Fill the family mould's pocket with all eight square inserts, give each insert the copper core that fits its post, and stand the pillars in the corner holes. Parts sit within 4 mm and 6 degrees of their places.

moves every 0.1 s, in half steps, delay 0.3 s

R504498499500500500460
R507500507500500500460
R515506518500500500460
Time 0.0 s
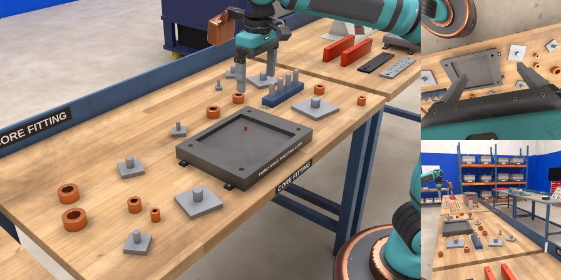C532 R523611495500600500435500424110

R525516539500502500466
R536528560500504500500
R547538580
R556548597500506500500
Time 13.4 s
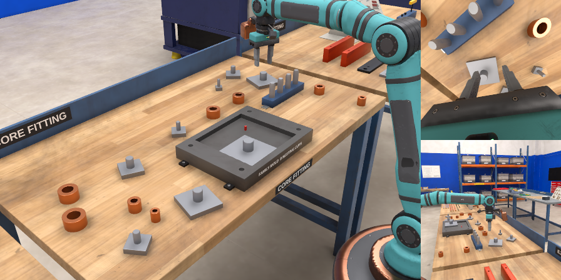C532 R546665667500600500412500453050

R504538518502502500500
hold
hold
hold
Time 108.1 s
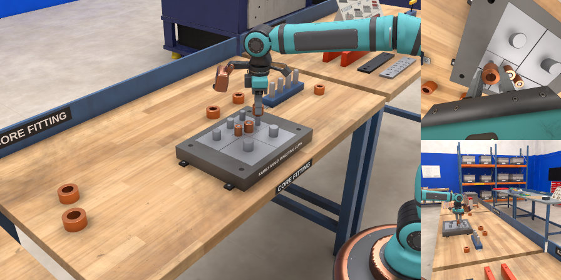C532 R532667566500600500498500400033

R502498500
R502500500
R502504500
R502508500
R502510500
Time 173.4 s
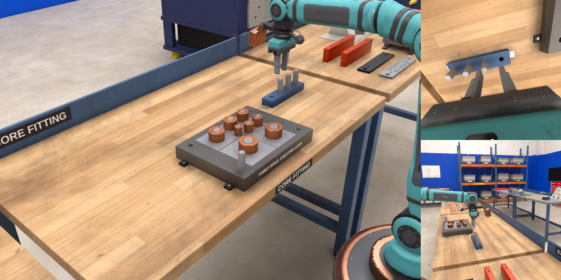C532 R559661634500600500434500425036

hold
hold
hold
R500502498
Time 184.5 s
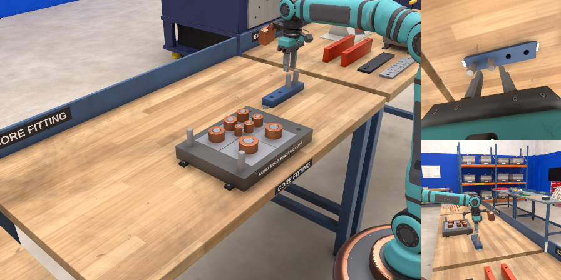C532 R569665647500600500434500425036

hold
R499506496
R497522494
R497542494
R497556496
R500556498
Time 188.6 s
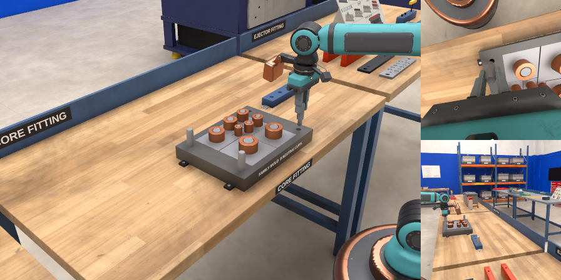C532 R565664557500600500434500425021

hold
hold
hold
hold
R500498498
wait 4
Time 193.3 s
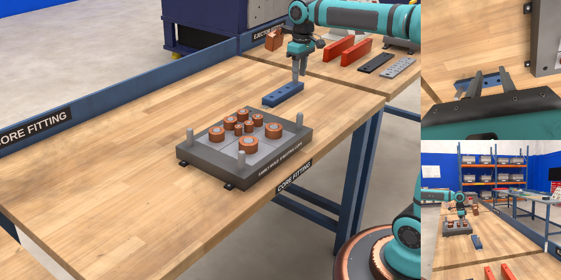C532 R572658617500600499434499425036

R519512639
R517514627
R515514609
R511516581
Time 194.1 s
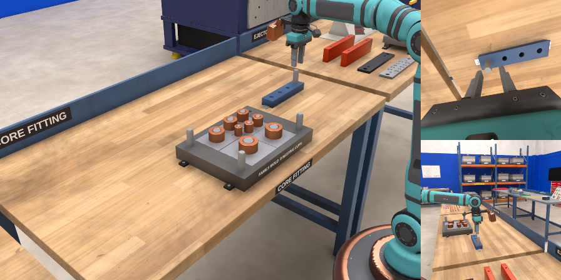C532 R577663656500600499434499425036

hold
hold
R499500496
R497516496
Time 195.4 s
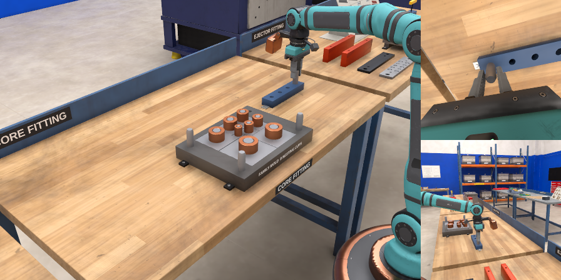C532 R577676657500600500434500425021

hold
R501492496
R501478496
R501450496
R499420496
R492394489
R482386474
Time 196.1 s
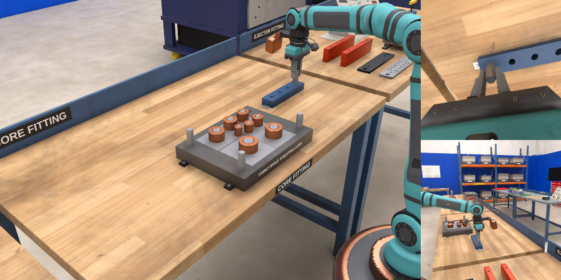C532 R577674657500600499434500425021

R463400449
R445424421
R430454402
R423476391
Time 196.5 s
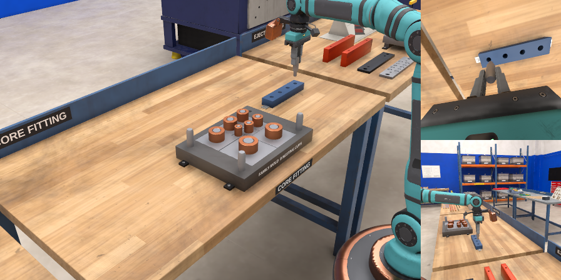C532 R574657654500600500434500425021

R420494390
R418506388
R420510388
R420514388
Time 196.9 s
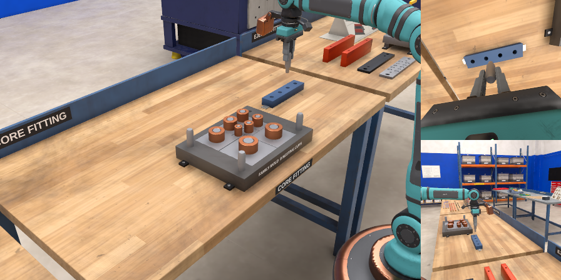C532 R562652638500600500434500425021

R420514388
R418514388
R420514388
R420514390
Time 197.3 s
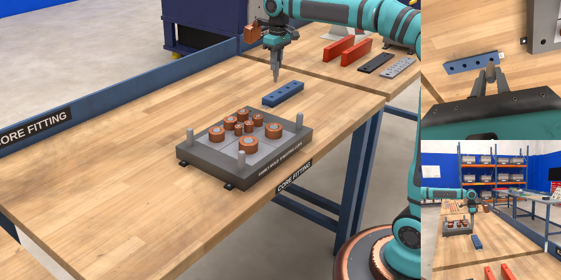C532 R549654620500600500434500425021

R423516393
R428520401
R441528419
R457532439
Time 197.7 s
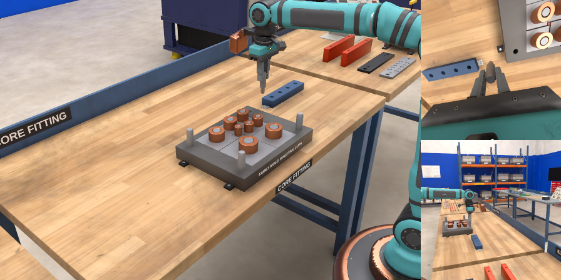C532 R536657602500600500434500425021

R475532463
R489526481
R497516492
hold
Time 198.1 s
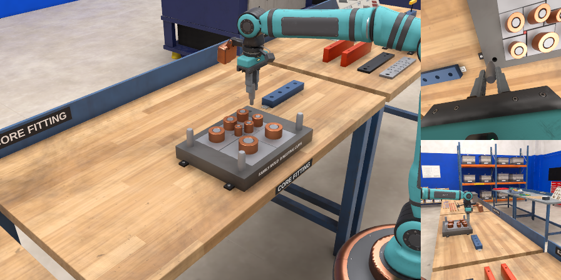C532 R528662592500600500434500425021

hold
hold
hold
R502498500
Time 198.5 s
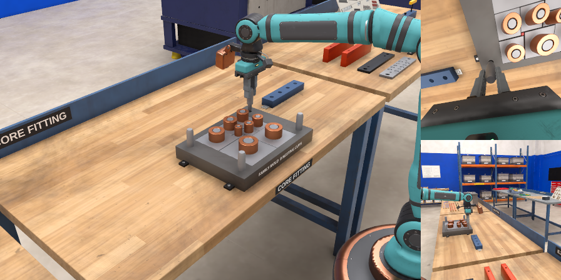C532 R527665590500600500434500425021

R502500500
R502504502
R502508502
R502510500
R502510500
R502510498
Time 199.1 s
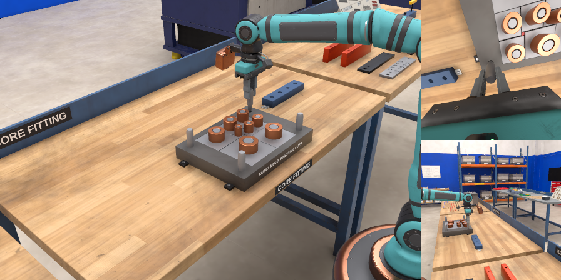C532 R527666590500600500434500425021

R502512500
R502512500
R502512500
R502510500
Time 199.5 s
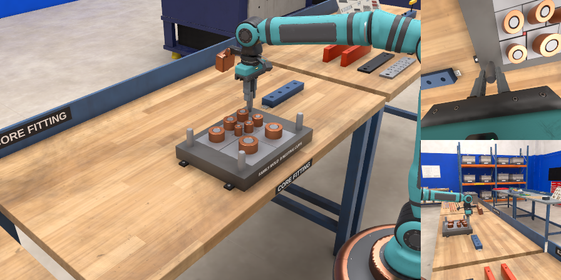C532 R527668590500600500434500425021

R502510500
R502510500
R502510500
R502508500
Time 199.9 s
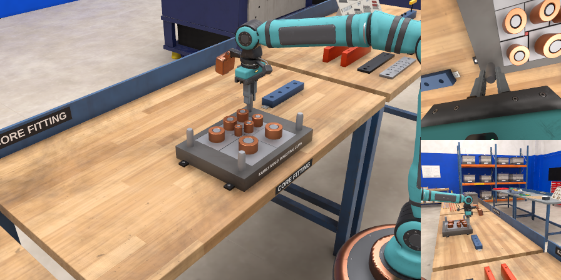C532 R527671590500600500434500425021

hold
hold
R502500500
hold
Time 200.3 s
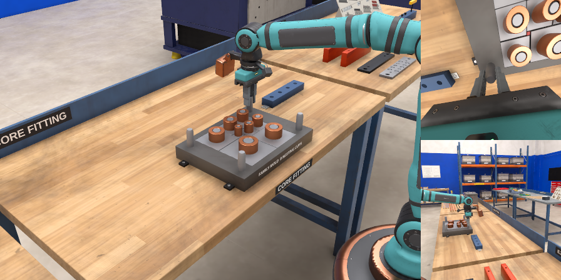C532 R527672590500600500434500425021

hold
R502500500500500500511
hold
R502490500
R502474500
R502450500
R502426500
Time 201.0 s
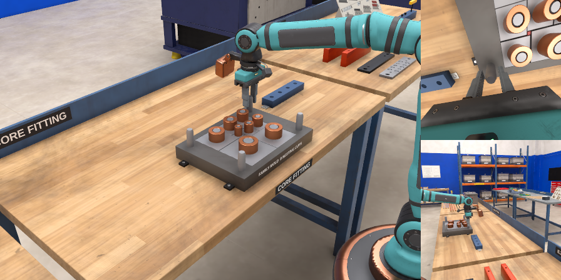C532 R527672591500600500434500425032

R502400500500500500540
R502380498500500500540
R502370498500500500540
R502370500500500500540
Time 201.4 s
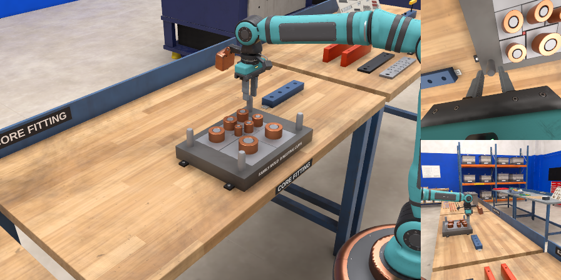C532 R527662591500600500434500425034

R504380499500500500537
R504396499
R504424499
R502456500
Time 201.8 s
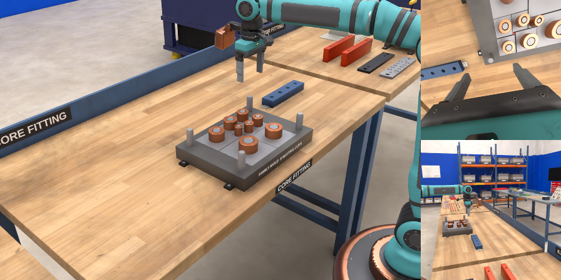C532 R526642591500600500434500425110

hold
hold
R502496498
hold
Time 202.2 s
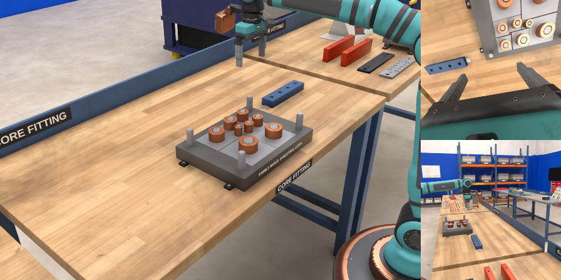C532 R527633591500600500434500425110

hold
hold
hold
hold
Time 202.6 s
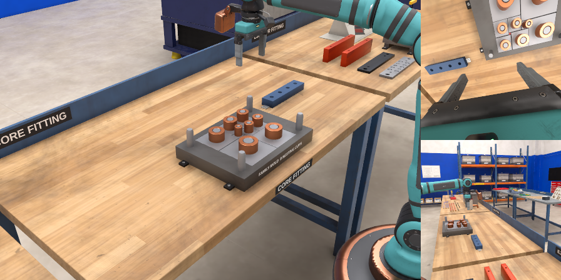C532 R527632590500600500434500425110

hold
hold
hold
hold
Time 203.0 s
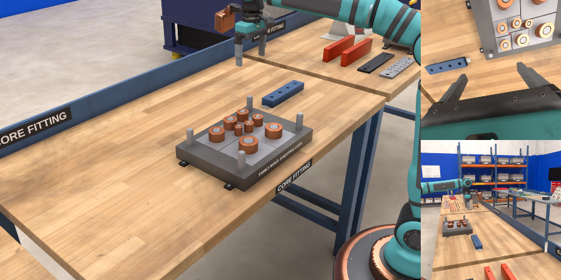C532 R527632590500600500434500425110

done
